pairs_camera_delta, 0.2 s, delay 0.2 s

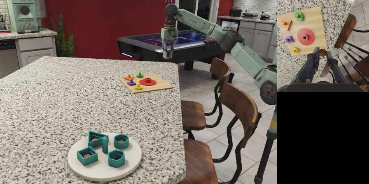R 171 -215 1384, -3 92 39, 98 -6 21, 21. Base. Camera 514, 2 -92 -38

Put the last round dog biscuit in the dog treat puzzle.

position x=+3 y=+3 z=-6 rotation rx=-0.4 ry=-0.1 rz=-0.1 grip=-2
